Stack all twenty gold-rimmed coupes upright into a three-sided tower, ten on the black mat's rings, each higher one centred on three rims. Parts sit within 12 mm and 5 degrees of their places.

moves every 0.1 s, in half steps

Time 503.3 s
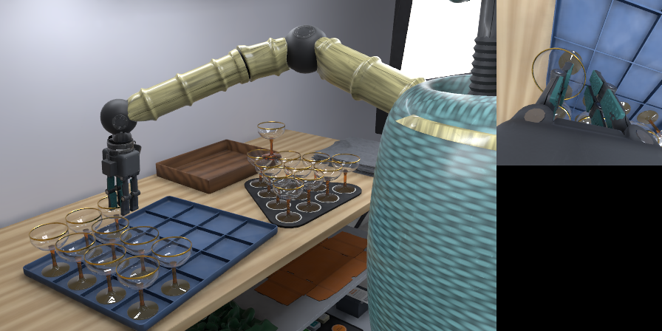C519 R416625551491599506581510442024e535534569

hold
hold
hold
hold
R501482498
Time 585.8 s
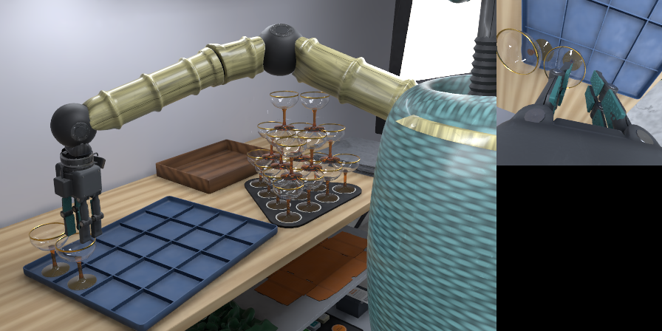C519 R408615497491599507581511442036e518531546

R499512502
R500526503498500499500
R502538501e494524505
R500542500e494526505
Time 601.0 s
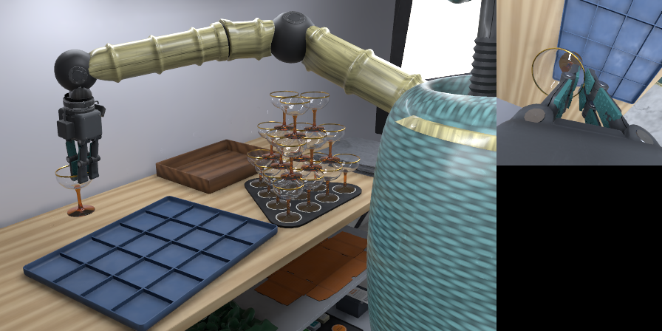C519 R407591524491599507581512442012e525525552

R590460556e584462572
R590458556e586462566
R590458556e589466561
R590458556500500500500e590468556
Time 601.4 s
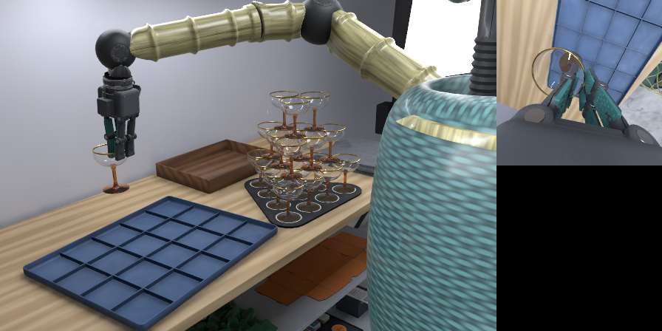C519 R426582536491599507581512442012e543517567

R590460556e589474554
R590458556e590476549
R590458556e592478546
R590458556e593480542
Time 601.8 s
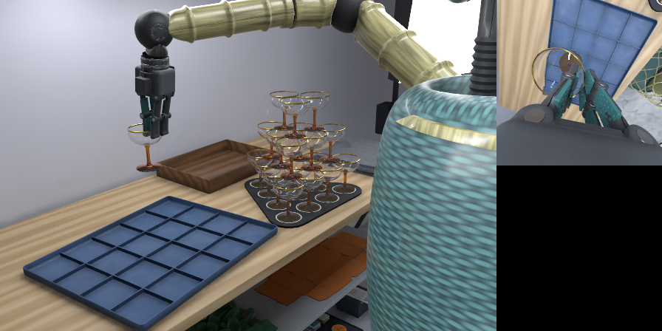C519 R445573548490599507581512442012e563511578

R590458556e594484537
R590458556e595490536
R590460556e596492531
R589460558e595492528
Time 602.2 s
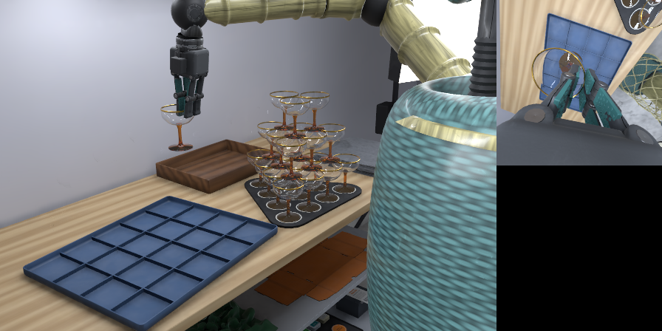C519 R464565560490599507581512442012e583509585

R590460556e595496526
R588458555e595498521
R588458555e595502518
R590458556502500501500e594504516
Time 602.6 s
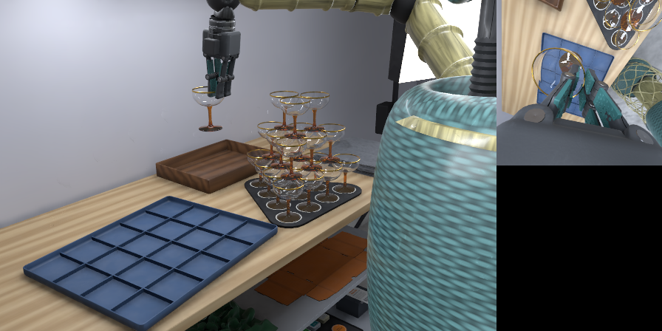C519 R483556572490599507581512442012e603508590

R590458556e593506514
R590460556e588510511
R587460557e586510507
R588460555e583514505
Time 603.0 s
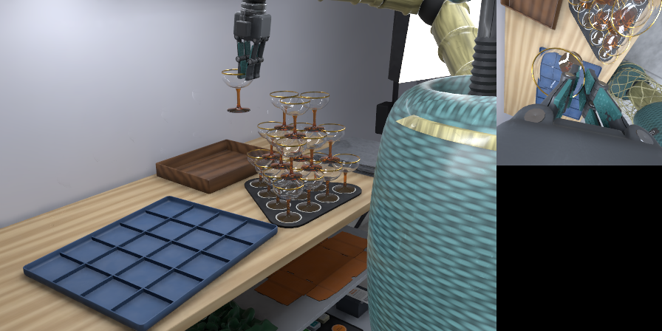C519 R502547584489599507581513442012e623510593

R590458556e582514502
R590458556e579516500
R588458555e574518499
R588460555e570520498
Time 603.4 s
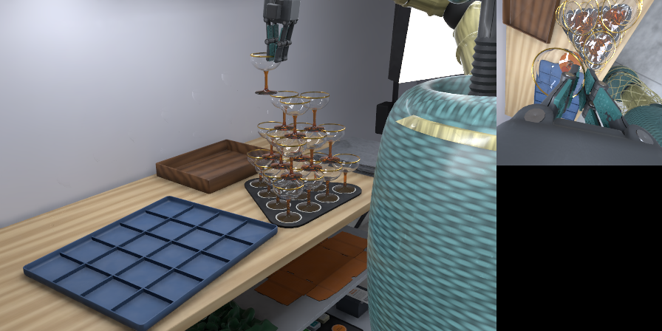C519 R521538596489599507581513442012e641514593

R588462555e567520496
R585468556e562522495
R574486548e556526498
R561506538
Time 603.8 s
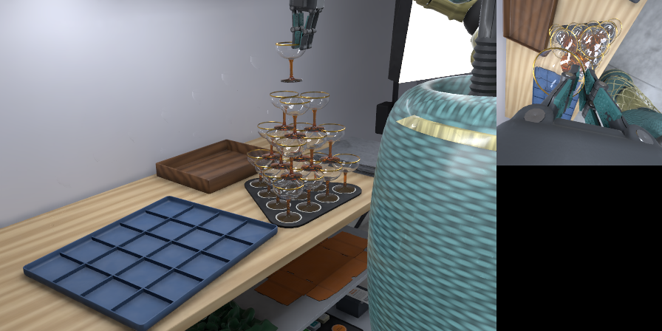C519 R538534607489599507581513442012e654519592

R537520524
R516524512
R502516501
hold
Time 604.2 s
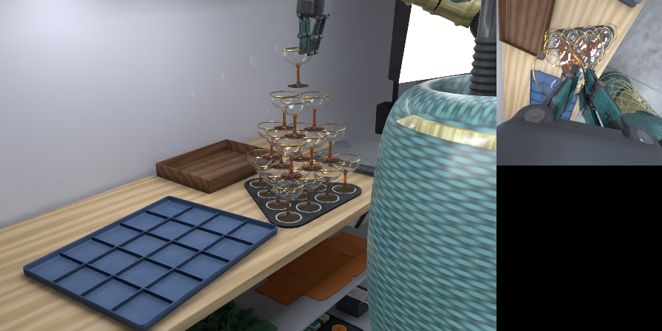C519 R541538609490599507581513442012e659523593

R500498497
hold
hold
hold
R498498496
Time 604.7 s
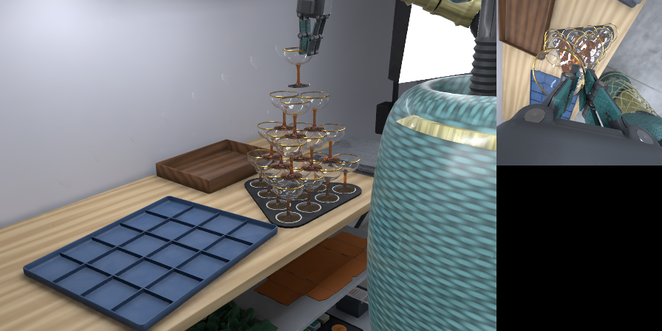C519 R542538609490599507581513442012e659523592

hold
hold
hold
R501510498502500501500
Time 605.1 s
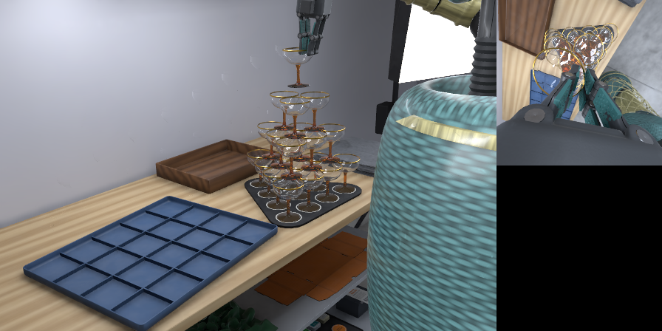C519 R541538609490599507581513442012e659523592

R501522498503500502500
R503528500503500502500
R503528500503500502500
R500522497
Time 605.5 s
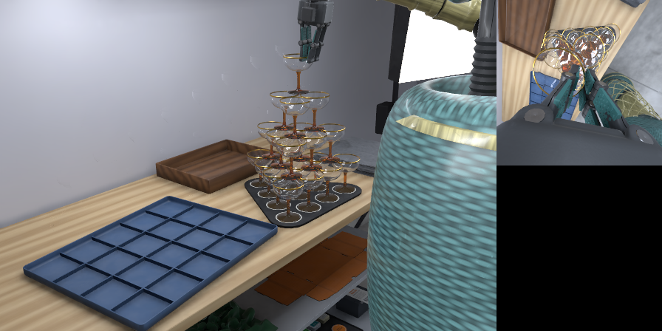C519 R542543609488599510580515443012e662526593

R500514497
R498506499
R498502499
hold
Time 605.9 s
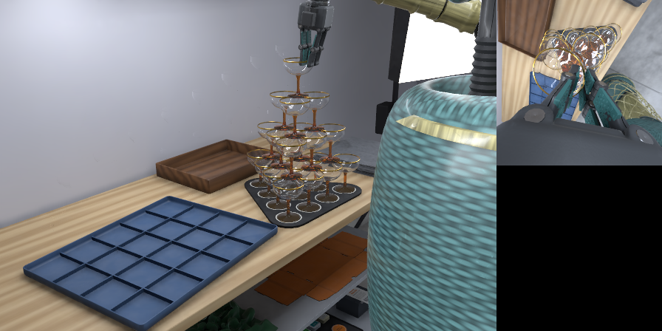C519 R542545609488599510580516443012e662526593

hold
R498500499500500500524
hold
hold
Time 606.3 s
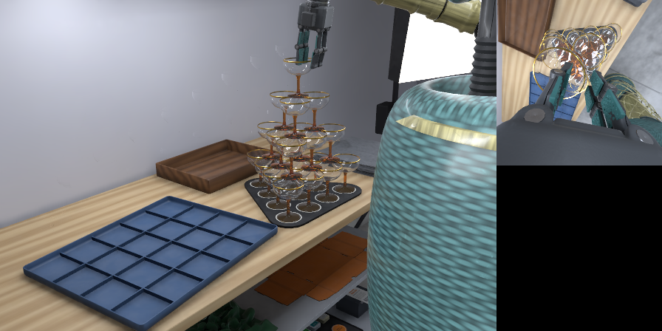C519 R542545609488599510580516443036e662526593

hold
hold
hold
R500482497
R502464497e493492500
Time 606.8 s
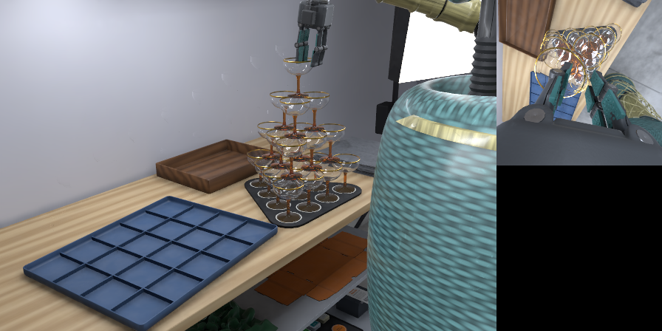C519 R542543609488599510580516443036e662526593

R511444488
R525436479500500500540
R548448463500500500540
R568472450500500500540
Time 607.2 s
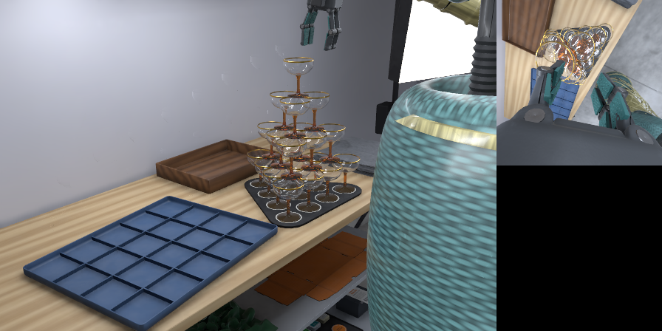C519 R549532603488599510580516443072e665523591

R575492446500500500540e558530487
R573498449498500499536e554534489
R560502457
R548500463
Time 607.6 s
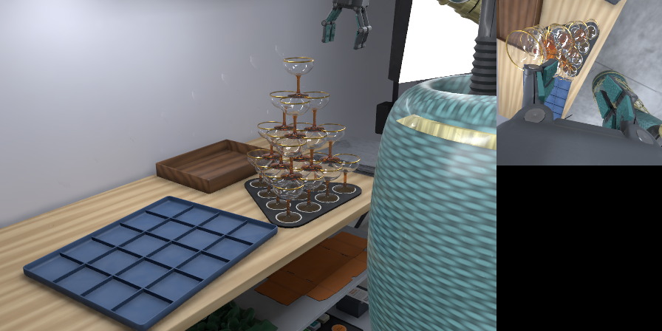C519 R564532593487599510580516443087e677530588

R535500471
R524500480
hold
R502500497
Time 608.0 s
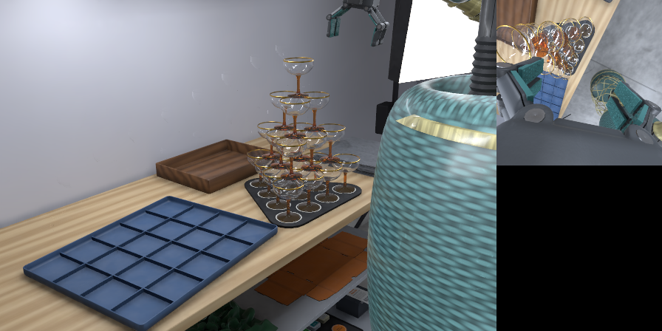C519 R568532590488599510580516443112e681532587

hold
hold
R498500499
hold
hold
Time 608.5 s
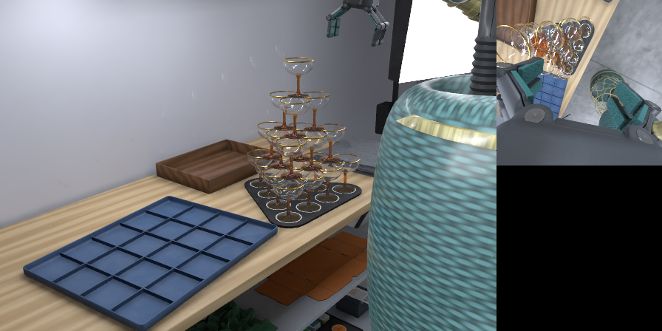C519 R568532590488599509580515442112e681532587

hold
hold
hold
hold
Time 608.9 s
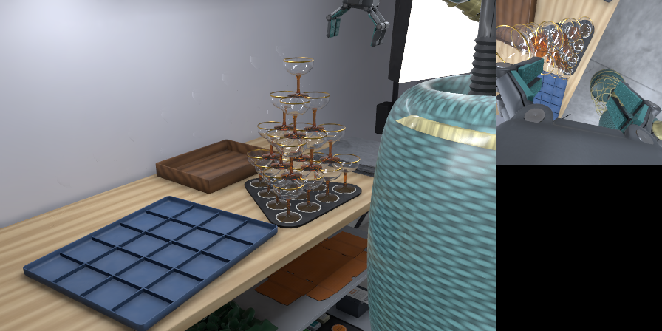C519 R568532590488599509580515443112e681532587

hold
hold
hold
hold
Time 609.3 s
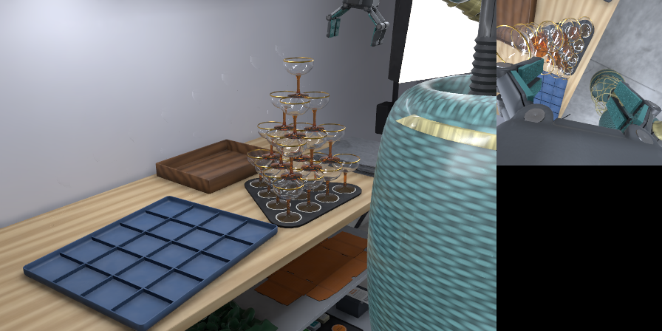C519 R568532590488599509580515443112e681532587

done
